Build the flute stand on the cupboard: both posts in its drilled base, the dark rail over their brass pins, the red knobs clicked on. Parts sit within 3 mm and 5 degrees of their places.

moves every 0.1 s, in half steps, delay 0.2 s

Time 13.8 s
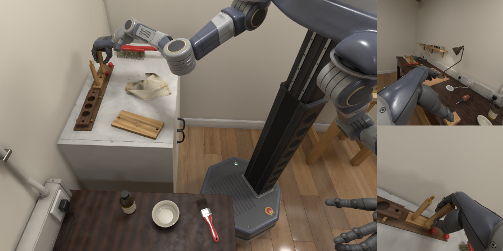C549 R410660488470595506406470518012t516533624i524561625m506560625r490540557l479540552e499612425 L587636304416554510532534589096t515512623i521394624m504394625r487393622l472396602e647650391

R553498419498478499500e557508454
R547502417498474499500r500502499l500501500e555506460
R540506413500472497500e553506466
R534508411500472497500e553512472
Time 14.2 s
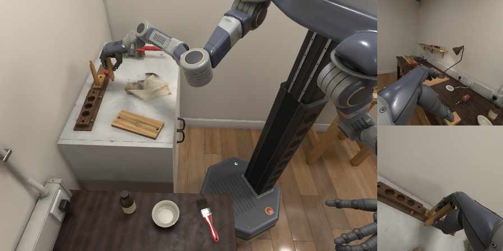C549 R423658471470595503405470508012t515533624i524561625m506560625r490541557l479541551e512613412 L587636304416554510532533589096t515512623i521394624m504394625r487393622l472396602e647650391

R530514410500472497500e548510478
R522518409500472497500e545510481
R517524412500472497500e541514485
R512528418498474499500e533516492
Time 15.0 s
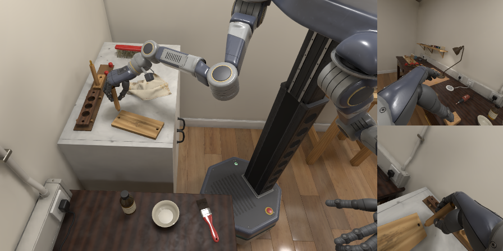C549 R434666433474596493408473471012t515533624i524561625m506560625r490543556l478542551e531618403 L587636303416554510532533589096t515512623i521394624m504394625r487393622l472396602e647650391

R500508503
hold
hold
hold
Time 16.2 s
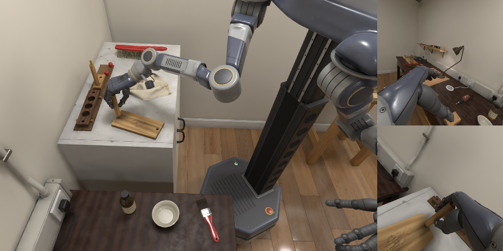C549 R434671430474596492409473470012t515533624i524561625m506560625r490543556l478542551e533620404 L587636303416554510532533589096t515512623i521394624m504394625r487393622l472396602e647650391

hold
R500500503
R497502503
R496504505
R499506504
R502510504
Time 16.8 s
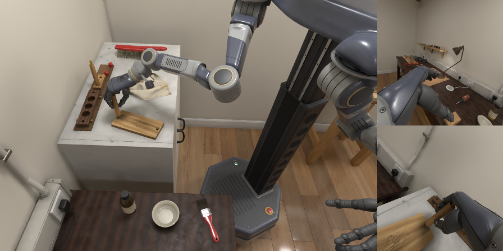C549 R433671431474596492409473470012t515533624i523561625m506560625r490543556l478542551e532620404 L587636303416554510532533589096t515512623i521394624m504394625r487393622l472396602e647650391

R503512503
R500512503
R500510503
R500510503
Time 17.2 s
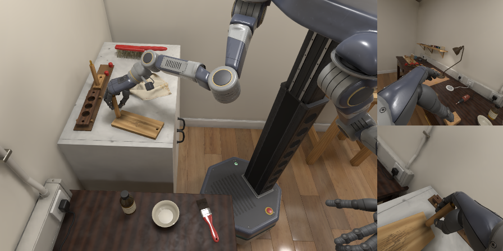C549 R433673431474596492409473470012t514533624i523561625m506560625r490543556l478542551e532622404 L587636303416554510532533589096t515512623i521394624m504394625r487393622l472396602e647650391

hold
hold
hold
R500502503t500511496i499495498m500496498
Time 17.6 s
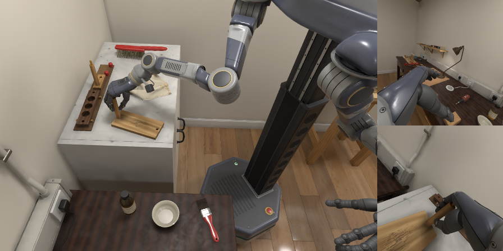C549 R433676431474596492409473470012t514533624i523561625m506560625r490543556l478542551e532623405 L587636303416554510532533589096t515512623i521394624m504394625r487393622l472396602e647650391

Rt500501500i500499500m500499500
Rt500499500i500501500m500501500
Rt500498500i500503500m500503500
Rt500497500i500504500m500504500
Rt500493500i500507500m500508500r500499502l500499501
Rt501493500i500508500r500498504l501498503
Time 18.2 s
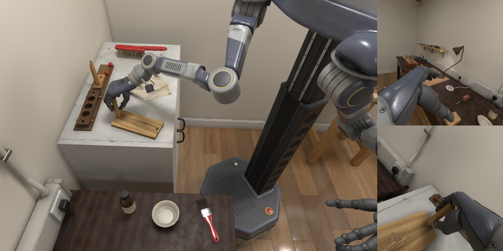C549 R433676431474596492409473470018t514531624i523564625m506563625r490543556l478542551e532623405 L587636303416554510532533589096t515512623i521394624m504394625r487393622l472396602e647650391

Ri500508500r500499503l501498505
Ri500506500r500499506l500499505
R502484501l500500503
R500456503r500499505l500500502e495472490
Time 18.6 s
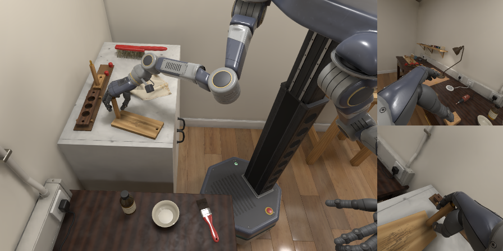C549 R433676431474596492409473470033t515524624i524573625m506570625r490541560l479540555e532623405 L587636303416554510532533589096t515512623i521394624m504394625r487393622l472396602e647650391

R500428503i500497500r500500502l500500502e492456485
R499410504i500495500r500500502e487448484
R488420524500504500500l501500501e474454494
R469442555499512502500l501500501e454466508
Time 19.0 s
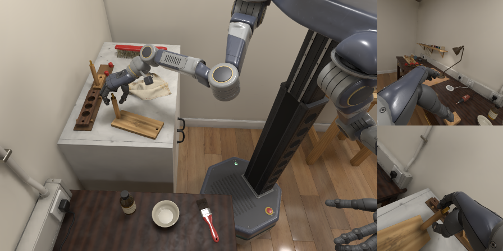C549 R433665431474596492409473470034t515523624i524574625m506570625r490540565l478539558e532618403 L587636303416554510532533589096t515512623i521394624m504394625r487393622l472396602e646650391

R455464575499518502500e439476522
R450476583499518502500e437484528
R452482588499520502500e442492532
R455484587500520503500e445492534
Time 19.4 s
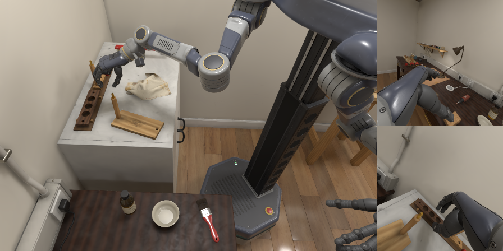C549 R425653443473596494406472479032t515523624i524570625m506570625r490540566l479539559e523610404 L587636303416554510532533589096t515512623i521394624m504394625r487393622l472396602e647650391

R456484586500520503500e444488539
R457484587500520503500e445490543
R460484587500520503500e450490544
R464486582499518502500e455492543
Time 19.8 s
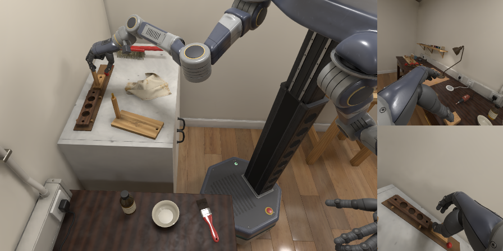C549 R415650462471596498405471493032t515523624i524570625m506570625r490540566l479539559e509607413 L587636304416554510532534589096t515512623i521394624m504394625r487393622l472396602e647650391

R471492568499516502500e463492537
R481500547502512501500
R491502526502506501500
hold
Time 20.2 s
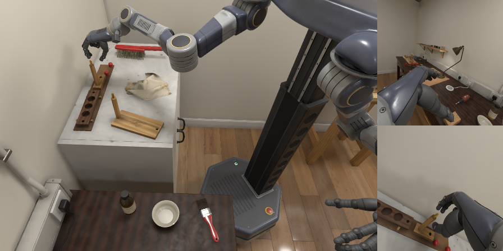C549 R407648478470595501405470506032t515523624i524570625m506570625r490540566l479539559e499605422 L587636304416554510532534589096t515512623i521394624m504394625r487393622l472396602e646650391

hold
hold
hold
hold
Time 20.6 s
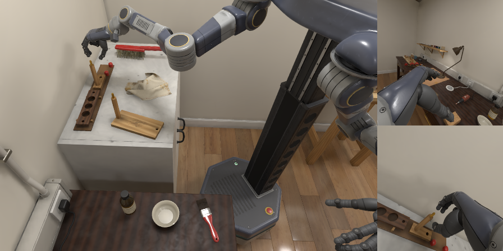C549 R406648480470595502405470507032t515523624i524570625m506570625r490540566l479539559e498606424 L587636304416554510532534589096t515512623i521394624m504394625r487393622l472396602e647650391

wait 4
R486510501
R472522502
R468542504
R473558504500498500500e491524523
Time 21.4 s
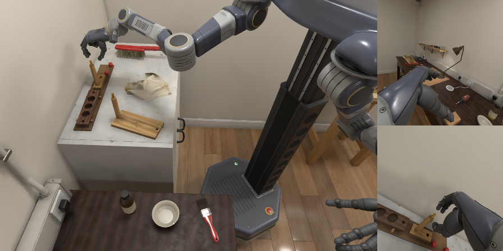C549 R404649480470595502405470507032t515523624i524570625m506570625r490540566l479539559e497606424 L587636304416554510532534589096t515512623i521394624m504394625r487393622l472396602e647650391

R487566502
R497566500t500504500i500497500m501496500
R502560501i500496500
R503552503t500504500m500495500
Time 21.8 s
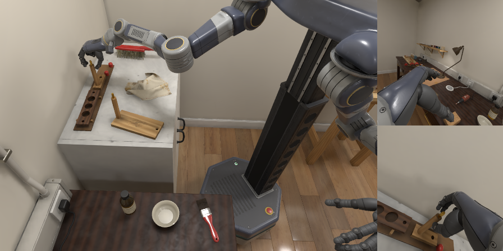C549 R399663481470595502405470506032t515523624i524570625m506570625r490540566l479539559e495611429 L586636304416554510532534589096t515512623i521394624m504394625r487393622l472396602e646650391

R503542500t500504500i500496500m500495500e502518507
R503528500t500504500i500496500m500495500
R502512501t500504500i500496500m500495500
Rt500499500i500496500m500498500
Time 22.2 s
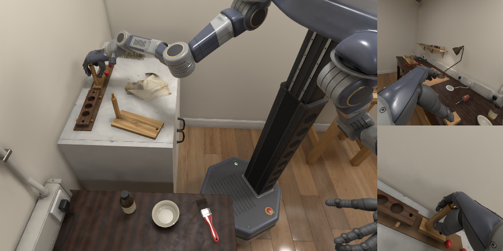C549 R399673480470595502405470506021t515529624i524565625m506563625r490540566l479539559e496618431 L587636304416554510532533589096t515512623i521394624m504394625r487393622l472396602e647650391

Ri500496500m500501500
Rt500505499i500500499m500498499
Rt501513497i499497499m499494498r500500498l500500498
Rt501521494i499493498m499490496r500500497
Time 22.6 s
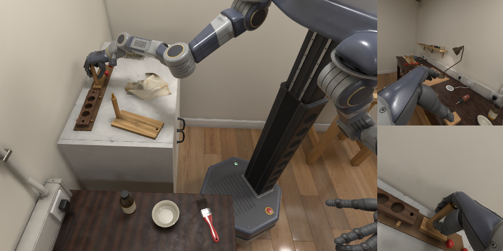C549 R399674481470595502405470506018t515528624i524561625m507562625r490540566l479539559e496619432 L587636304416554510532534589096t515512623i521394624m504394625r487393622l472396602e647650391

Rt501521493i499492498m499490496r500500497l501500497
Rt501521493i499491497m500490496r500500497
R500496500r500500497l501501498
R503470500500498500500r500500497l500500498
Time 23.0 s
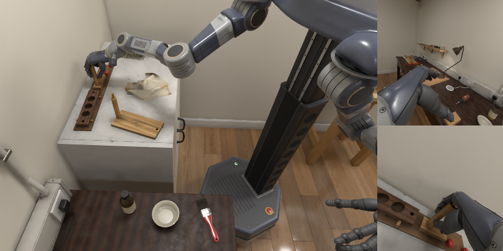C549 R399674481470595502405470506013t516532624i524560625m506559625r490540563l479540557e496619432 L587636304416554510532534589096t515512623i521394624m504394625r487393622l472396602e647650391

R511442493500494500500r500500497l500500498
R537438471500488500500e518478463
R565450448500482500500r500501497l500501498e535486446
R579466436500478500500e546496442
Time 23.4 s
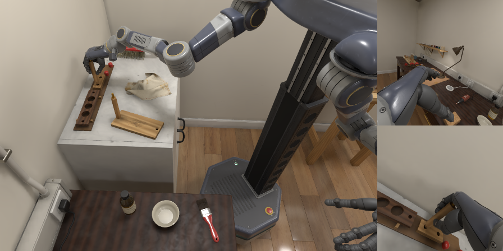C549 R401667479470595501405470503013t516532624i524559624m506559625r490540560l479540554e497616430 L586635304416554510532534589096t515512623i521394624m504394625r487393622l472396602e647650391

R582478431500478500500e554504446
R582486431498478499500r499501499l500501498e560508448
R584492432500478497500e561508453
R584494432500476497500e563508457
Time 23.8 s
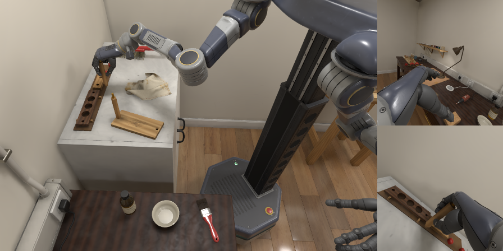C549 R418659464470595497405470488013t516532624i524559624m506559625r490541557l479541552e507615418 L587636304416554510532534589096t515512623i521394624m504394625r487393622l472396602e646650391

R585496431498476499500r500501499e568508461
R585498431498478499500e572508464
R584502432500478497500e577510468
R584504432501476498500e579506472
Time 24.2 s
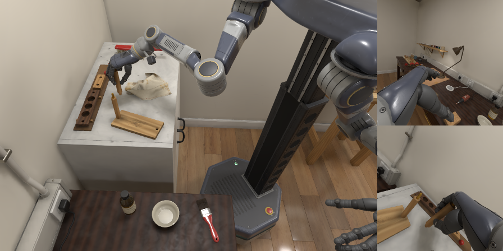C549 R436658449471595492409470472012t516532624i524559624m506559625r490542556l478542551e521617408 L587636304416554510532533589096t515512623i521394624m504394625r487393622l472396602e647650391

R584506432501476498500e583502476
R581510432500478497500e586502482
R581512432498478499500e590502487
R581520435498478499500e592504494
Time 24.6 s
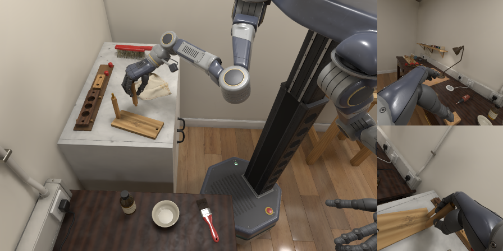C549 R454659433474596488415471456012t516532624i524559624m506559625r490542556l478542551e539619401 L587636303416554510532533589096t515512623i521394624m504394625r487393622l472396602e647650391

R575528440500478497500e588504499
R556536456501482498500e564510508
R536540473498486499500e539516510
R518532489498492499500e516514509
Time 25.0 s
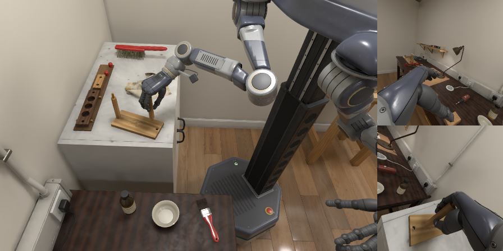C549 R471664418477596484423472443012t516532624i524559624m506559625r490542556l478542551e560619399 L587636303416554510532533589096t515512623i521394624m504394625r487393622l472396602e647650391

R504520498e505508504
R499510502e499502502
hold
hold
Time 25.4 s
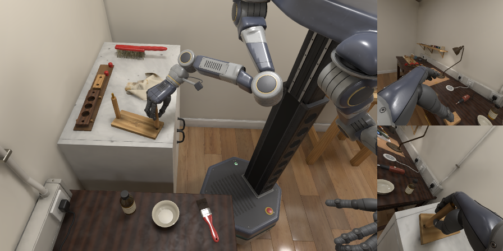C549 R474671416478596483425472440012t516532624i524559624m506559625r490542556l478542551e565622401 L587636304416554510532533589096t515512623i521394624m504394625r487393622l472396602e647650391

hold
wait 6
R499498504
hold
Ri498493498m499489495r500501500
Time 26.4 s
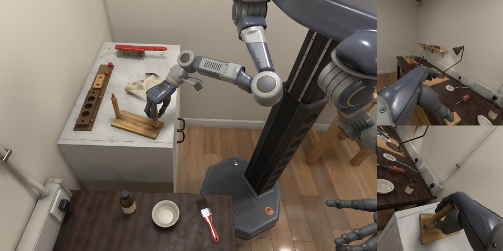C549 R474671416478596483425472440012t516532624i524559624m506559625r490542556l478542551e565622401 L587636303416554510532533589096t515512623i521394624m504394625r487393622l472396602e646650391

hold
hold
R502502501
R500504500
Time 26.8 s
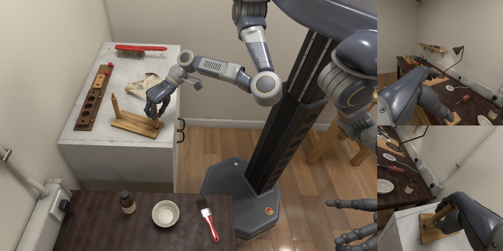C549 R474671416478596483425472440012t516532624i524560625m506559625r490543556l478542551e565622401 L587636303416554510532533589096t515512623i521394624m504394625r487393622l472396602e646650391

R500506500
R499508502
R500510503
R500510503
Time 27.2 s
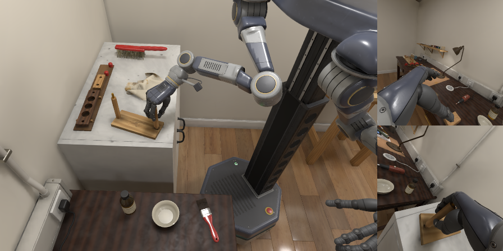C549 R474671416478596483425472440012t516532624i523560625m505559625r490543556l478542551e565622401 L587636303416554510532533589096t515512623i521394624m504394625r487393622l472396602e646650391

R500512503t500520493
R500512503
R500510503
hold
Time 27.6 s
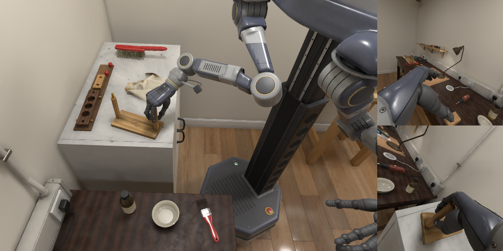C549 R474674415478596483425472440012t516532624i523560625m505559625r490543556l478542551e565624402 L587636303416554510532533589096t515512623i521394624m504394625r487393622l472396602e646650391

hold
Rm500490495
R500500503t500509497i499497499m500495498
R500502503t500499500i500501500m500500501
Rt500498500i500502500m500502500
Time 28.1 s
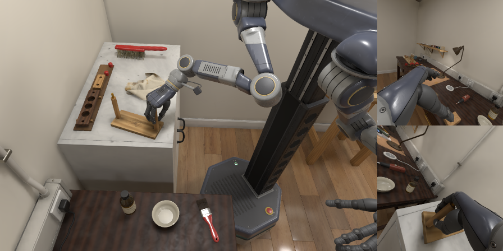C549 R474675415478596483425472440012t515532624i523560625m505559625r490543556l478542551e565624402 L587636303416554510532533589096t515512623i521394624m504394625r487393622l472396602e646650391

Rt500498500i500503500m500503500
Rt500497500i500504500m500504499
Rt500493500i500508500m500510499r500499502l500499502
Rt500495500i500509500m500508500r500497504l500499503
Ri500508500m501505500r500497505l501497504
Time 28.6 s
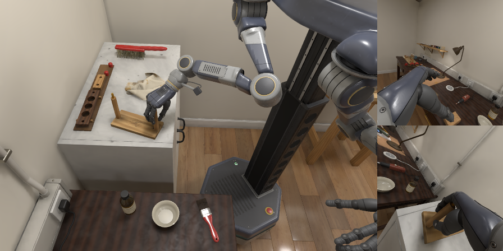C549 R474676415478596483425472440019t515529624i523563625m505563625r490543556l478542551e565625402 L587636303416554510532533589096t515512623i521394624m504394625r487393622l472396602e646650391

R500498503t500498500i500506500m501502500r500499506l501499505
R500478503t500490500i500510500m501509500
R500450503t500484500i500514500m500516500r500501503l500500503e495476488
R499422504i500510500r500500502e489464482
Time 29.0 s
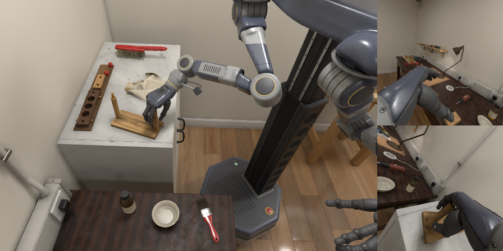C549 R474675415478596483425472440034t515523624i524573625m506570625r490540562l479539555e565624402 L587636303416554510532533589096t515512623i521394624m504394625r487393622l472396602e646650391

R496408507l500500502e482460482
R473418522498506496500e446462483
R445436540495516490500r500500501e409462486
R425456551492522488500e390468496
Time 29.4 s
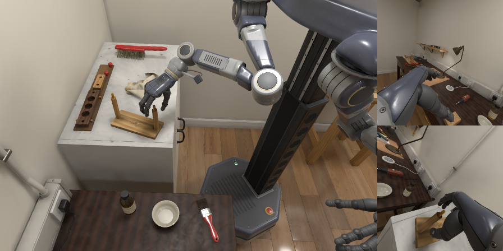C549 R473660416478596483425472440063t515508624i524586625m506586625r490540565l479539559e563618399 L587636303416554510532533589096t515512623i521394624m504394625r487393622l472396602e646650391

R414472555492522485500e387474506
R411486553493522486500e395476516
R410494550492524488500e404476523
R410500547492524488500e413480528
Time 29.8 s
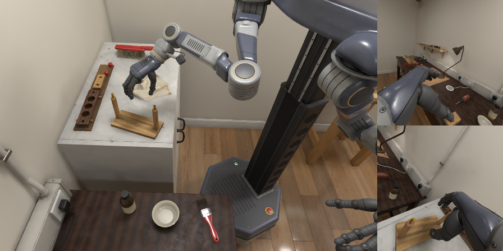C549 R458650426484597481415477452064t515507624i524586625m506586625r490540566l478539559e541611398 L587636303416554510532534589096t515512623i521394624m504394625r487393622l472396602e647650391

R410506544493524486500e418484535
R407514539493524486500e425488539
R406522536493524489500e428490544
R406528533493524489500
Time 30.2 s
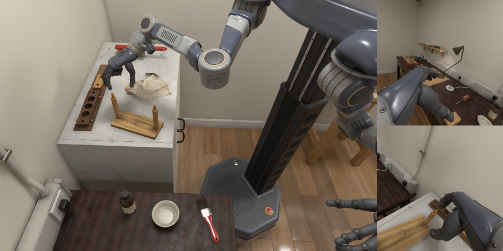C549 R438650436492597478406485469064t515507624i524586625m506586625r490540566l478539559e520606405 L587636303416554510532534589096t515512623i521394624m504394625r487393622l472396602e646650391

R409536527493524486500
R412544523493524486500
R416552518493524489500
R427562512495516493500
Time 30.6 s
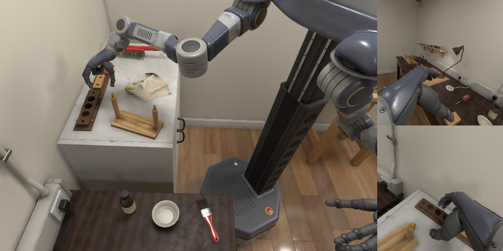C549 R418656443498597474401494487064t515507624i524586625m506586625r490540566l478539560e505605416 L587636304416554510532533589096t515512623i521394624m504394625r487393622l472396602e647650391

R439568506e464524558
R460560500
R481546497
R495528496
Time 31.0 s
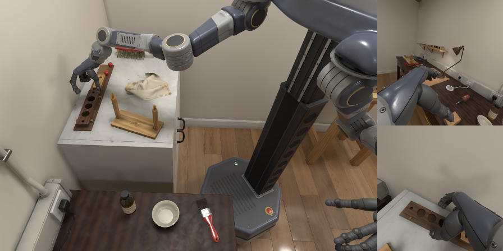C549 R401669446501596471400501499064t515507624i524586625m506586625r490540566l478539560e494609430 L587636304416554510532534589096t515512623i521394624m504394625r487393622l472396602e647650391

hold
R503500500
hold
hold
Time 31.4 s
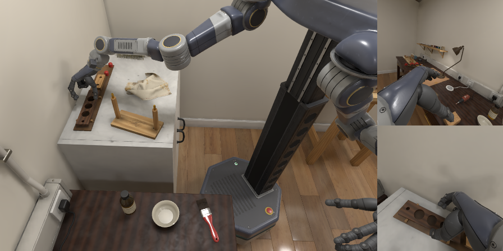C549 R398675446501596471400500499064t515507624i524586625m506586625r490540566l478539560e493612433 L587636304416554510532534589096t515512623i521394624m504394625r487393622l472396602e646650391

hold
hold
R503498500
hold
R503498500
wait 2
R502514494
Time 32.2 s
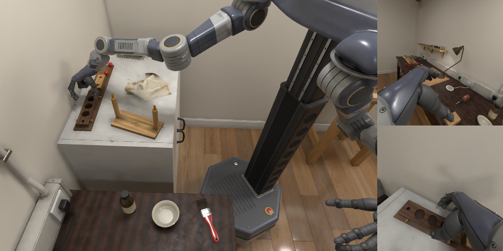C549 R398675445500596471400500499064t515507624i524586625m506586625r490540566l478539560e493612433 L587636304416554510532534589096t515512623i521394624m504394625r487393622l472396602e646650391

R502530488500502500500
R502538491
R503538497t500505500i500495500m500496500
R502532501i500494500m500495500
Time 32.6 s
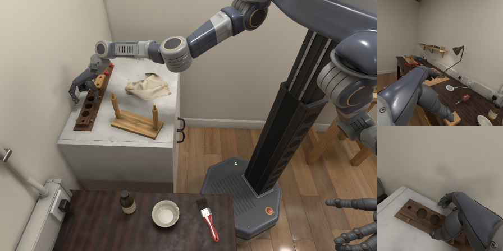C549 R398680444500596471400500499064t515507624i524586625m506586625r490540566l478539560e494614433 L587636304416554510532534589096t515512623i521394624m504394625r487393622l472396602e646650391

R502524501t500505500i500494500m500495500
R502512501t500504500i500495500m500495500
Rt500504500i500495500m500495500
Rt500504500i500495500m500495500
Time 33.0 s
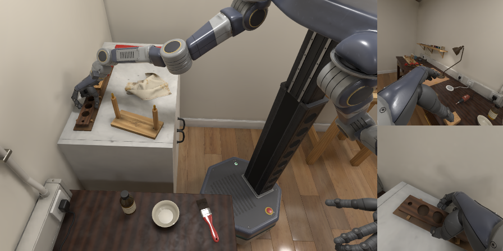C549 R398686443500596471400500500053t515512624i524580625m506581625r490540566l478539560e494617435 L587636304416554510532534589096t515512623i521394624m504394625r487393622l472396602e646650391

Rt500499500i500501500m500495500
Rt499500500i500501500m501500500
Rt500509499i500497500m500498499r500500499l500500499
Rt501518497i499492499m500494498r500500497l500500497
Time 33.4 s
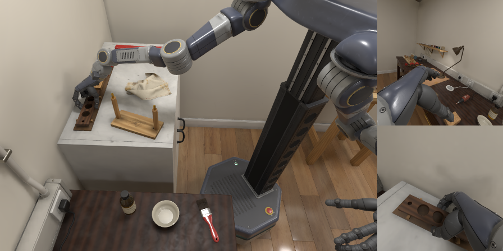C549 R398687443500596471400500500049t515513624i524577625m506576625r490540566l478539560e494618435 L587636304416554510532534589096t515512623i521394624m504394625r487393622l472396602e646650391

Rt502523496i499489498m499490497l501500497
R503496500t502521496r500500497
R503478500500506500500t502521496i499488498m499488497r500500497l501501498e500484487
R502458501500514500500l501500498
